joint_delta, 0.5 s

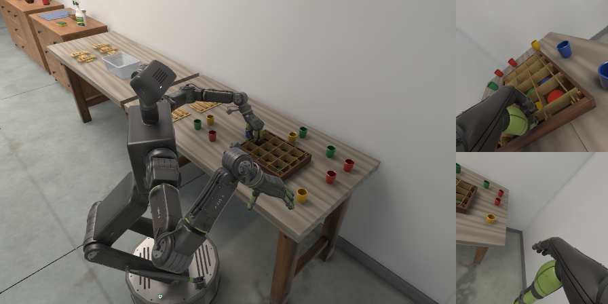R joints -16 86 61 115 91 -98 22, 349 -431 292, 0 0 -100, 100 0 0, 96, tips 15 -12 123, 21 106 124, 4 106 125, -13 107 122, -28 104 102. L joints 60 58 -60 98 94 -58 -28, 502 219 49, 3 -8 -100, -53 84 -8, 0, tips 15 -41 124, 24 -53 126, 6 -54 125, -10 -43 56, -22 -41 51. Torso joints 337. Base. Camera 88 -1054 1012, 17 77 -62, 98 -22 0

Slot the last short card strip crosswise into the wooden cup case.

L496499500498500504500501t500499500i500497501m501496500r500500500l500500500 B500500500
